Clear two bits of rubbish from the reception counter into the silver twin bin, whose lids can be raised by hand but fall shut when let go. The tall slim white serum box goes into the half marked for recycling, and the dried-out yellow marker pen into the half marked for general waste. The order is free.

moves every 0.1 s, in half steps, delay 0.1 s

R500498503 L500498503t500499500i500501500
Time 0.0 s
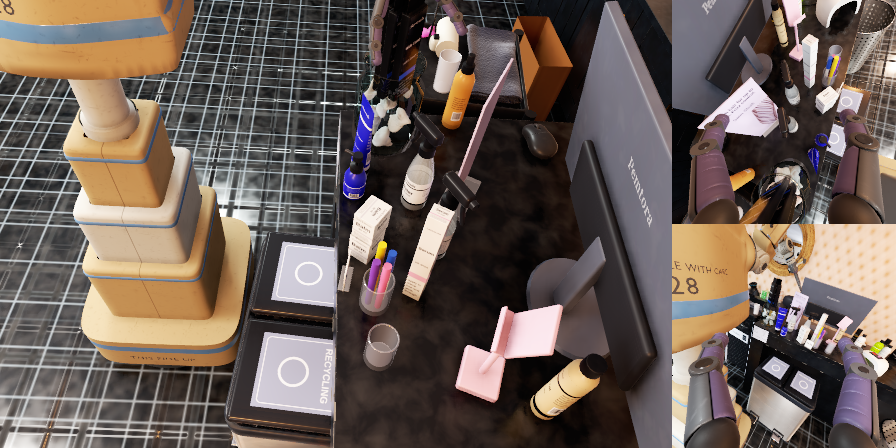C554 R356626396595507531532476408126t500426646i500574647e262629426 L540622432536573442408518467126t500575646i500426647e479541448

L503500490501500494500t500488500i500512500
L512502472504500485500i500512500
L519506452507502473500t500490500i500511500
L525510433510502463500t500493500i500511500
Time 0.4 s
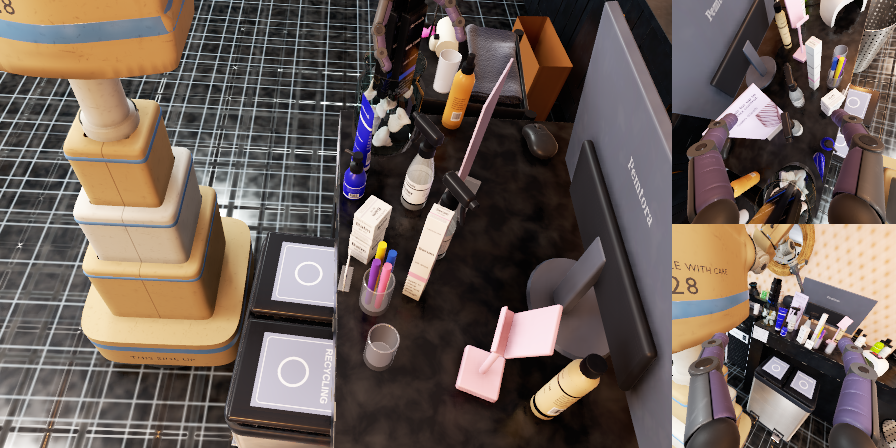C554 R356626396595507531532476408126t500426646i500574647e262629426 L542623427541571443409526467109t500563646i500437647e479542444

L528512426514504458500t500494500i500511500
L528514426518506453500t500495500i500511500
L527516431518508450500t500494500i500511500
L525516435520508449500t500493500i500511500
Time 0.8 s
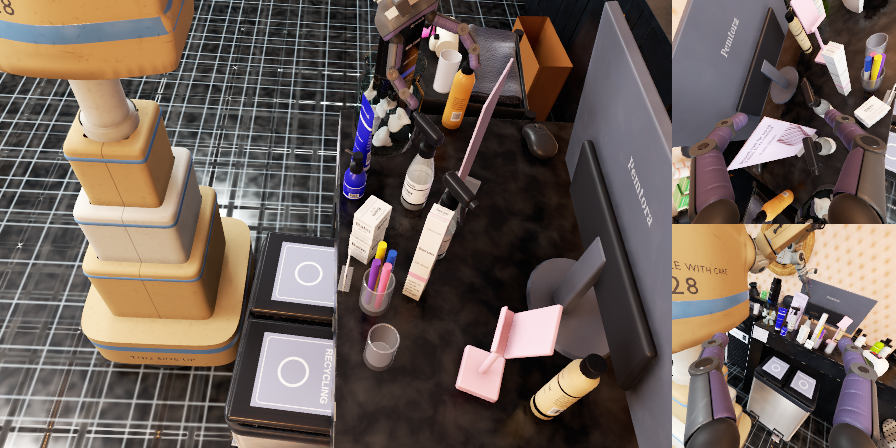C554 R356626396595507531532476408126t500426646i500574647e262629426 L549626411560562449421557476089t500556647i500450647e472551425

L524518441523510446500t500492500i500511500e442598409
L522518448524514448500t500492500i500512500e442610419
L520516456526516447500t500492500i500512500e442628429
L519518464528518446500t500492500i500512500
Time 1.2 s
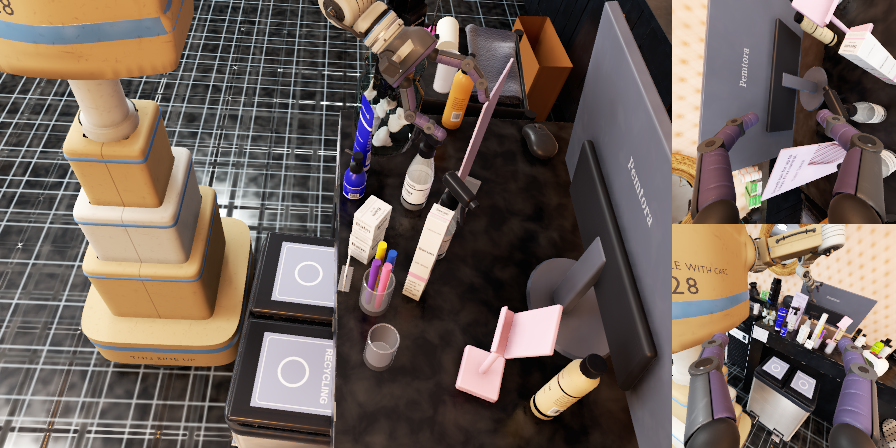C554 R356626396595507531532476408126t500426646i500574647e262629426 L555630398576544452448585495066t500546647i500463647e461571406

L515516477529520447500t500493500i500505500
L513512488528520450500t500489500i500505500
L509508496529522455500t500488500
L501504502528522463500t500498499i500505499
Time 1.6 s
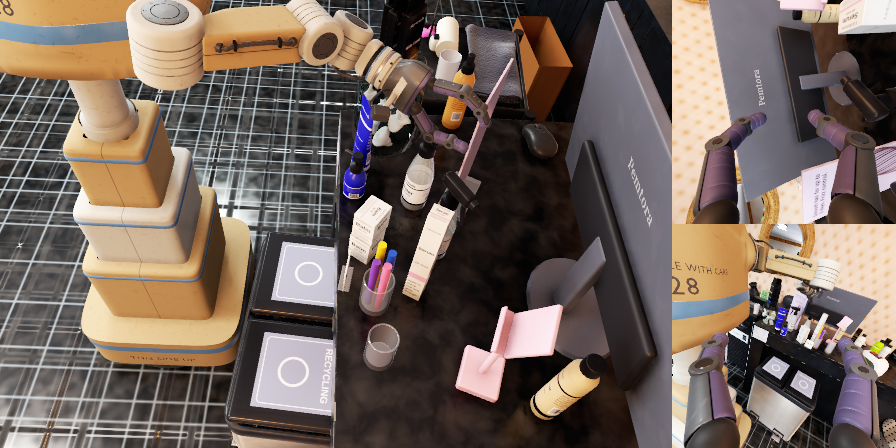C554 R356626396595507531532476408126t500426646i500574647e262629426 L558634393581525448483596520046t500534647i500472647e452601397

L500502510525520470500t500490497i500518495
L499502513526522471500t500495499i500505499
L488506511535528473500t500488498i500512496
L476510507545534473500t500501501i500491502e563456506
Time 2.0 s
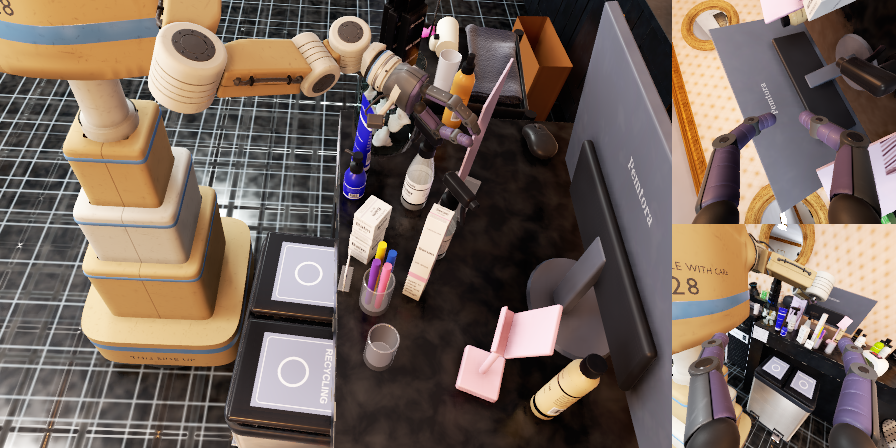C554 R355626396595507531532476408126t500426646i500574647e262629426 L557636394577520439509591541026t500525645i500483645e456611397

L466514504550534477500e523522505
L460520496550532481500e485580506
L456524483552532483500e468608511
L453526472550532484500e468610521
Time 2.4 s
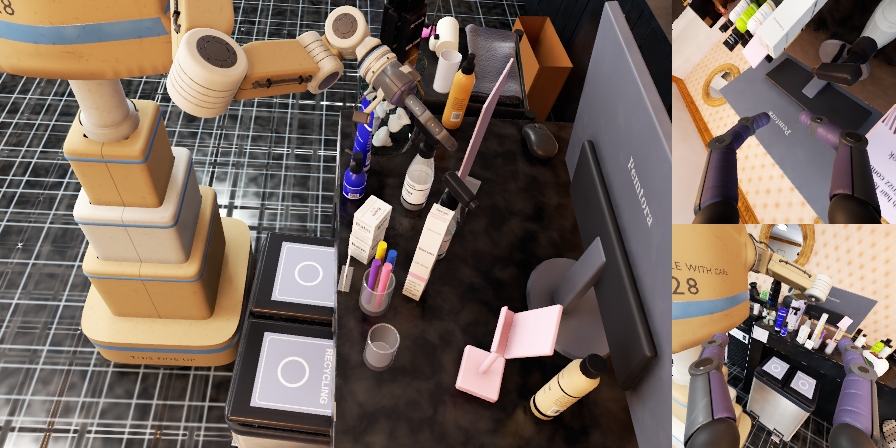C554 R356626396595507531532476408126t500426646i500574647e262629426 L549641394565534432535567566034t500526646i500475646e462614398

L452530463550532484500e473604527
L447534454550534484500e475604537
L447536450547536483500e482602550
L444538446547538483500e490598559
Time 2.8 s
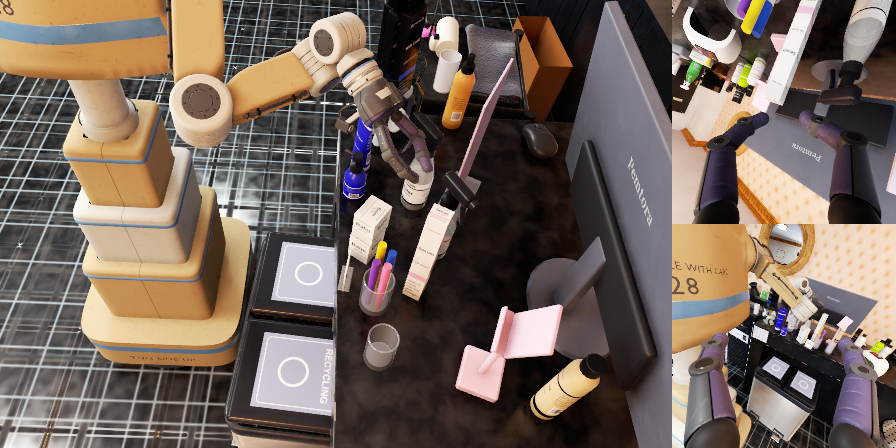C554 R356626396595507532532476408126t500426646i500574647e262629426 L538649385554553434558534574035t500527646i500475646e456637404

L448536448541536485500e501576553
L456530453533532488500e510554545
L466522463526526491500e513534532
L477514475518518494500e512520521
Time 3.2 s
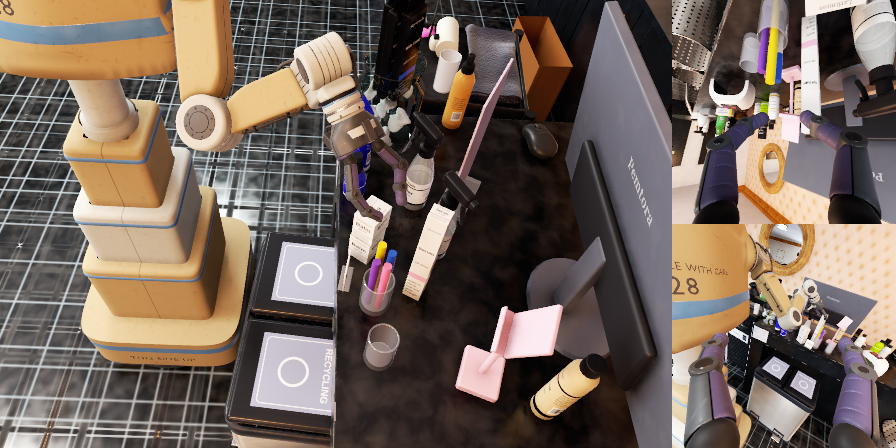C554 R356626396595507531532476408126t500426646i500574647e262629426 L528657374545567441577505564035t500527646i500475646e456654416

L488506487509510496500
L496500498502504499500
hold
hold
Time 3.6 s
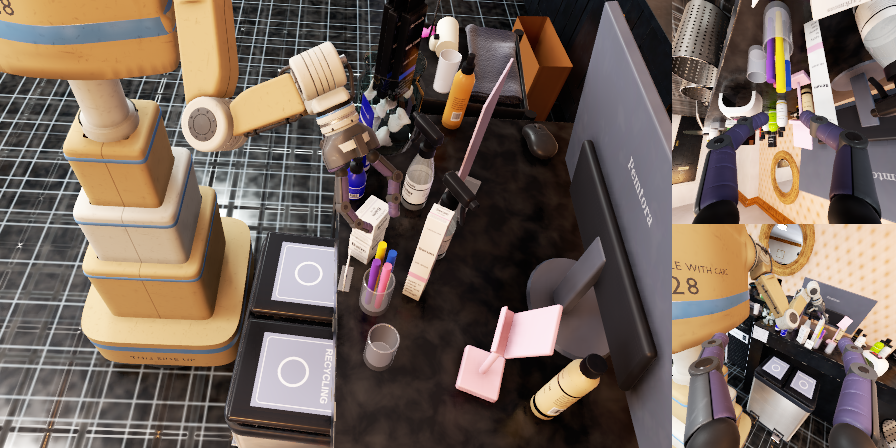C554 R356626396595507531532476408126t500426646i500574647e262629426 L525659372543570443581499559035t500527646i500475646e457657419

hold
hold
L501494504
L500492507
hold
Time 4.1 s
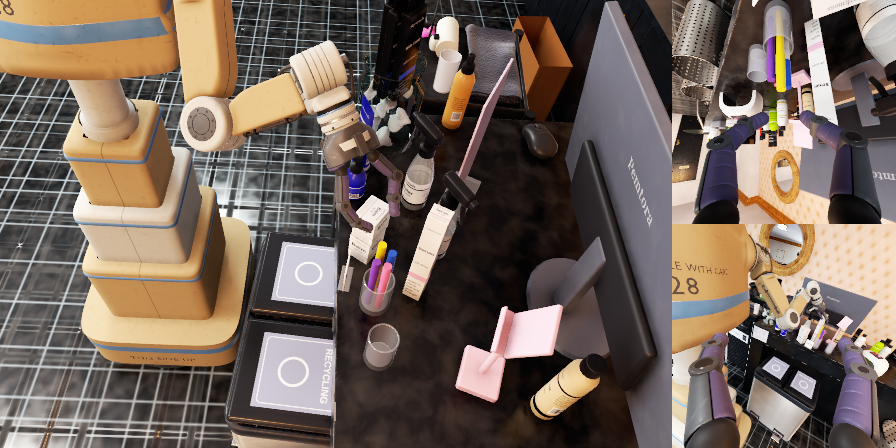C554 R356626396595507531532476408126t500426646i500574647e262629426 L525659372543570442581500559035t500527646i500475646e457657418

hold
L505514494
L511534487
L511542487
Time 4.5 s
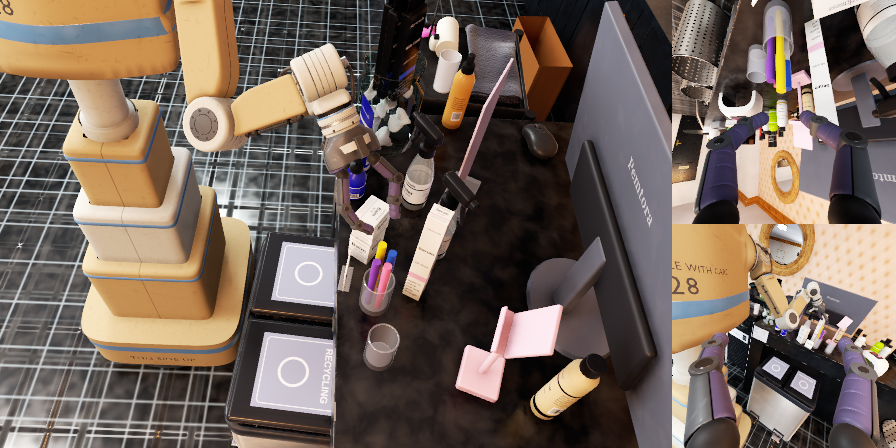C554 R355626396595507531532476408126t500426646i500574647e262629426 L526661371543570442581500559035t500527646i500475646e458658419

L509540489
L505534494
L502528499
L500524500
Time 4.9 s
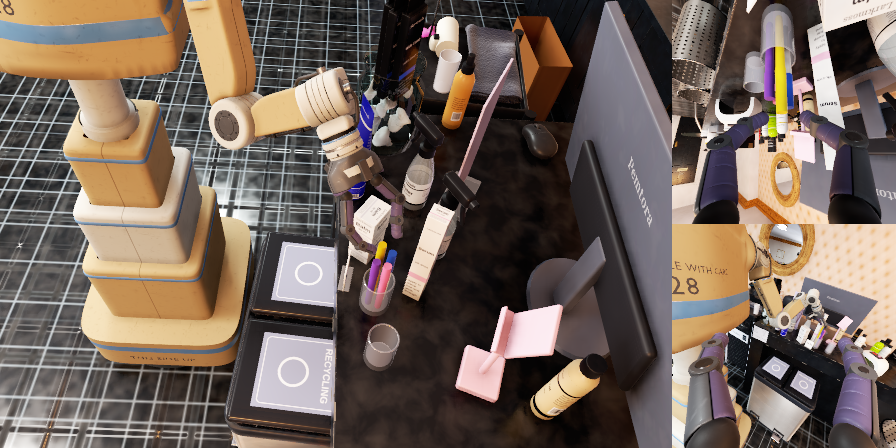C554 R356626396595507531532476408126t500426646i500574647e262629426 L528670368543570443580499560035t500527646i500475646e466665430

L500522503
L498512504
hold
L500496503
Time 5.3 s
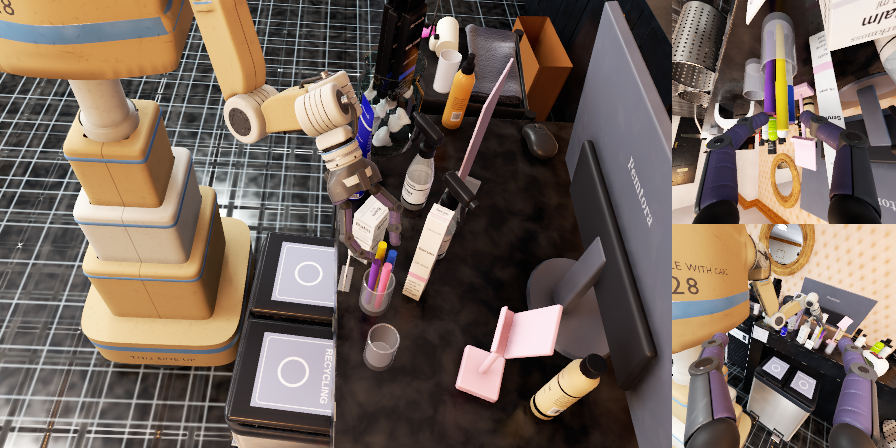C554 R356626396595507531532476408126t500426646i500574647e262629426 L528674368543570442580500559035t500527646i500475646e471668439

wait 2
L498494501
hold
Lt500496500i500504500
hold
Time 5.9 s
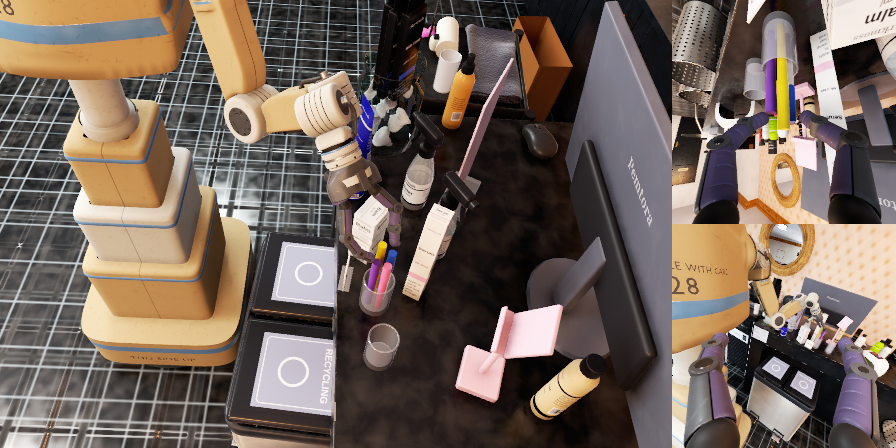C554 R356626396595507532532476408126t500426646i500574647e262629426 L527674368543570442581500559035t500527646i500475646e472668439

Lt500496500i500505500
Lt500496500i500504500
Lt500496500i500504500
Lt500496500i500504500
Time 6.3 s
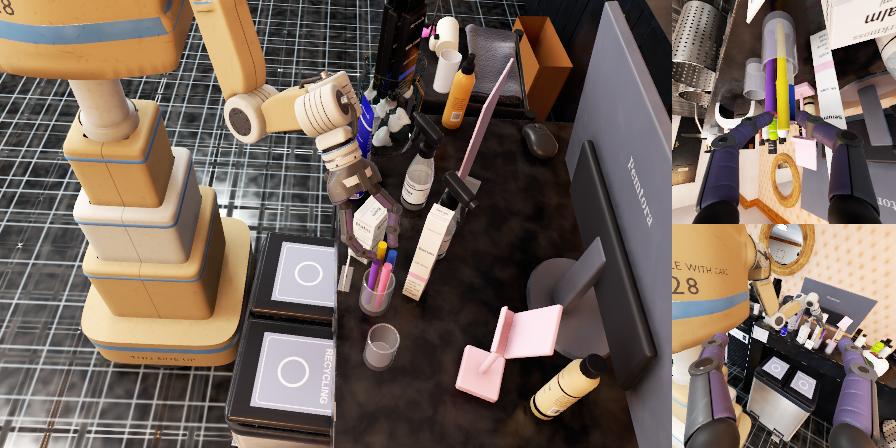C554 R356626396595507531532476408126t500426646i500574647e262629426 L528674368543569442581500559024t500521646i500480646e472668439

Lt500496500i500504500
Lt500496500i500504500
Lt500496500i500504500
Lt500496500i500505500
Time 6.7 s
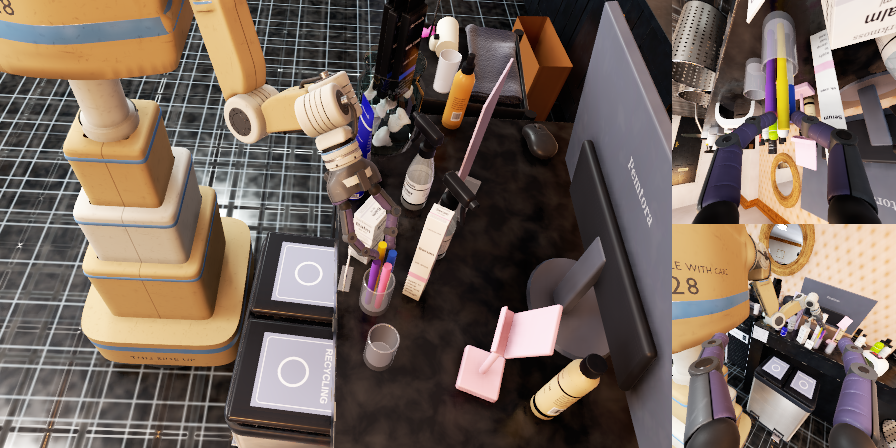C554 R356626396595507531532476408126t500426646i500574647e262629426 L527674368543569442581500559014t500515646i500485646e472668439

Lt500496500i500505500
Lt500499500i500503499
Lt500494497i500510495
Lt500489495i500517492
Lt500488494i500518491
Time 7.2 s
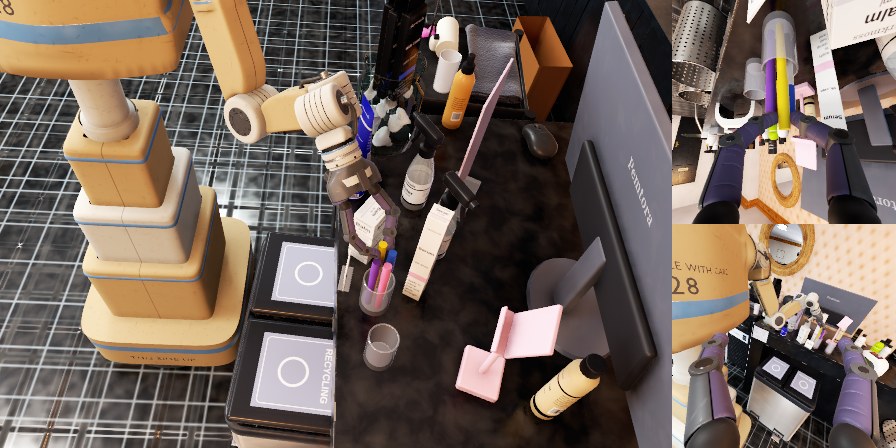C554 R356626396595507531532476408126t500426646i500574647e262629426 L527674368543569442581500559010t500514646i500487646e472668439

Lt500488495i500518492
hold
hold
L500472503
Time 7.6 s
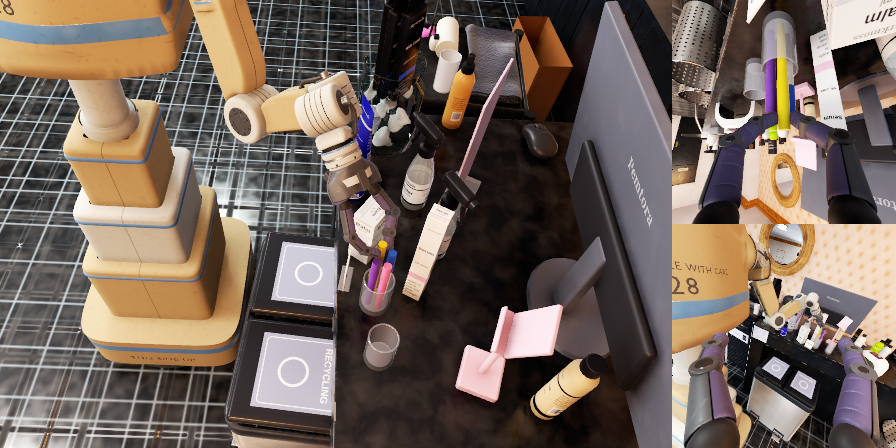C554 R356626396595507531532476408126t500426646i500574647e262629426 L528674368543569442581500559008t500513645i500488646e472668439

L500446503e460470430
L497428502e459456419
L498420504
L499416506
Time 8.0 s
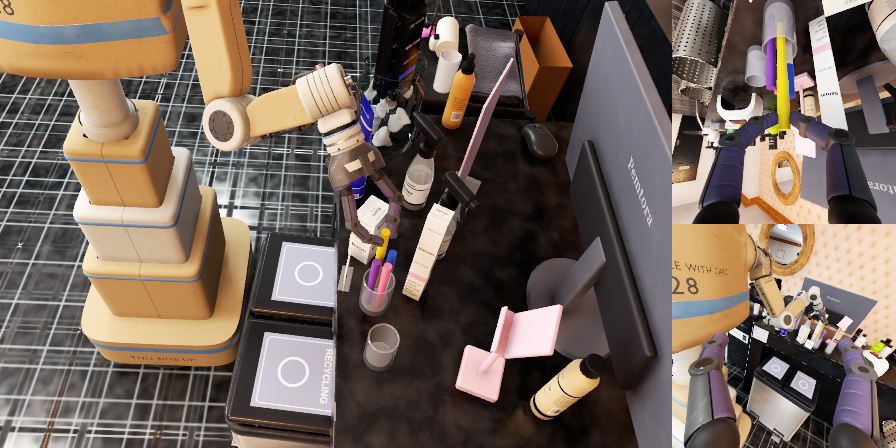C554 R356626396595507532532476408126t500426646i500574647e262629426 L527663368542569442581500559008t500513645i500488646e464663426

L496422505
L472442503500500503500
L445470495499500506500
L434512473497500510500
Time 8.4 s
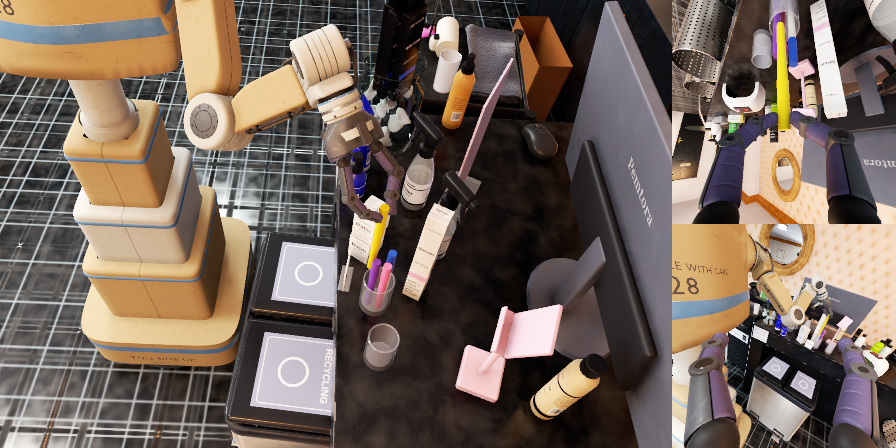C554 R356626396595507531532476408126t500426646i500574647e262629426 L523649368541570442581501559008t500513645i500488646e460652414

L437548454496500515500
L441566449497502520500
L443570452497504520500
L445576461497506517500
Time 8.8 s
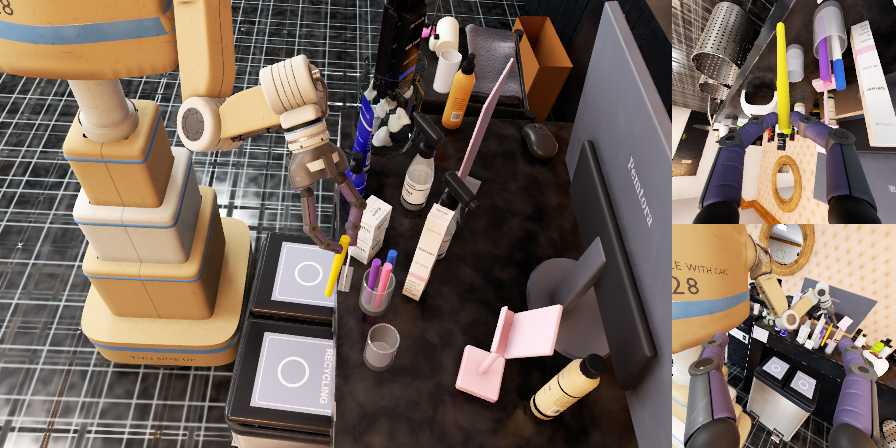C554 R355626396595507531532476408126t500426646i500574647e262629426 L509660358533573440580511558008t500513645i500488646e456657419

L443580472499508516500
L443584492501512512500
L445588510501514509500
L448590527503516505500
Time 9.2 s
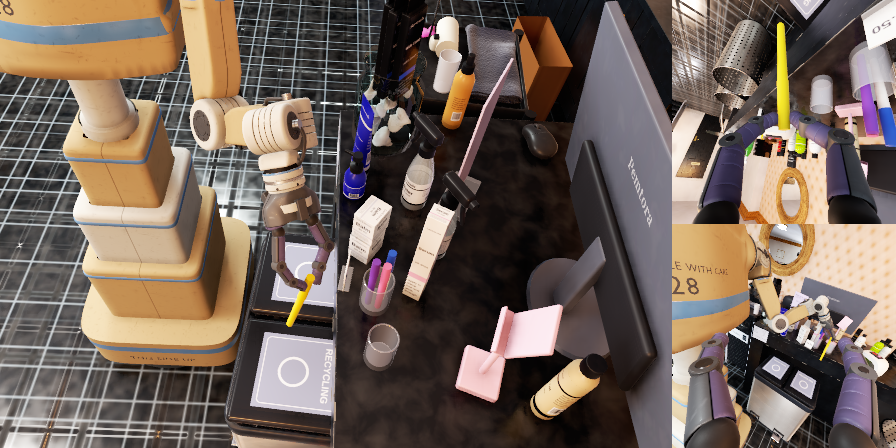C554 R355626396595507531532476408126t500426646i500574647e262629426 L497678353523576439582518554008t500513645i500488646e457666429

L451586542504518502500
L453584551503518500500e535534598
L456580556503518498500
L456578559503516498500
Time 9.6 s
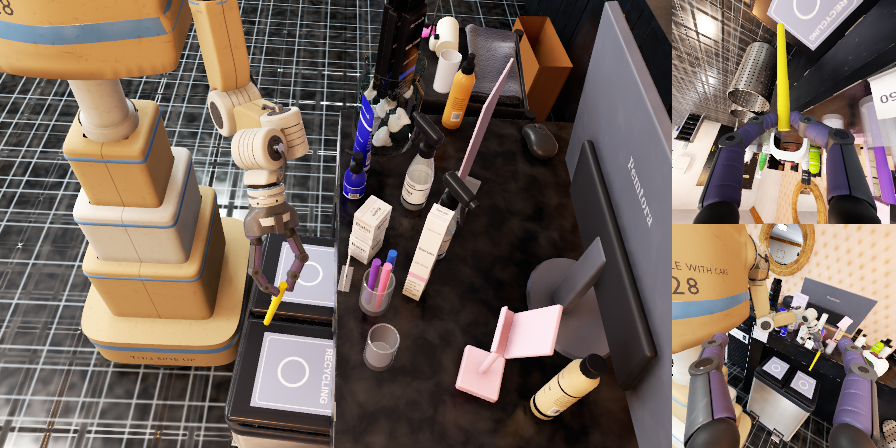C554 R355626396595507532532476408126t500426646i500574647e262629426 L486696361515578439588517544008t500513645i500488646e461675448

L454578560503516500500
L451578562503514500500
L450576561502512499500
L453574561502510499500
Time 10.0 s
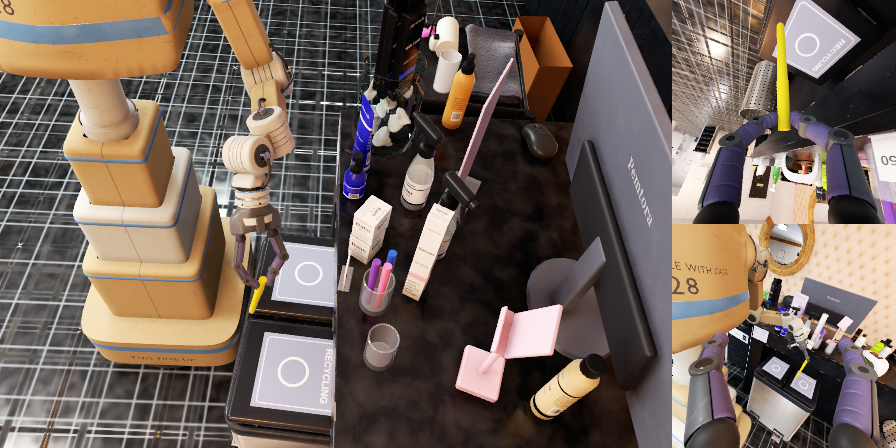C554 R356626396595507532532476408126t500426646i500574647e262629426 L476714374510579440592515535008t500513645i500488646e474675473

L455574561502510499500e508488559
L454574563502510499500e493492552
L454570563499508498500
L456570566500508497500
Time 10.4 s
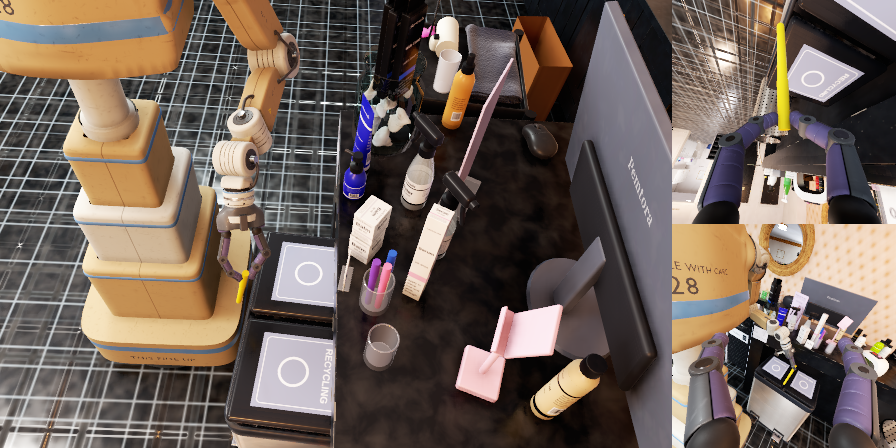C554 R356626396595507532532476408126t500426646i500574647e262629426 L465731387506580441595514528008t500513645i500488646e477672486

L457570567500508497500
L459570566500508497500
L460570568502508496500
L461570572502510496500
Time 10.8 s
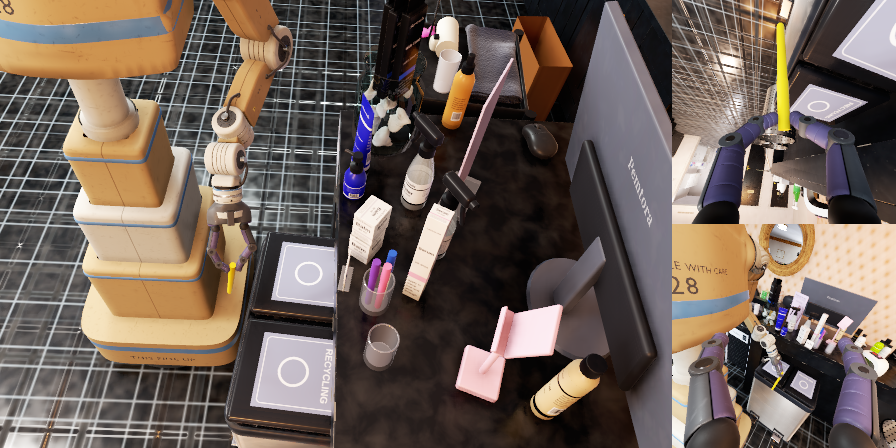C554 R355626396595507532532476408126t500426646i500574647e262629426 L456747402504580441597512522008t500513645i500488646e473671495

L462564571502510496500
L465560567502508496500
L469554559502508496500
L478540545
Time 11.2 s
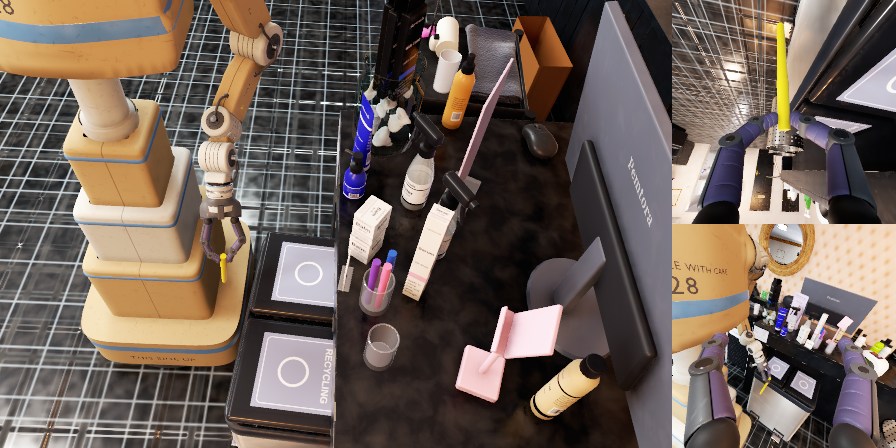C554 R355626396595507532532476408126t500426646i500574647e262629426 L448761416502581442599508515008t500513645i500488646e467671499

L485526530502504499500
L494512516
hold
hold
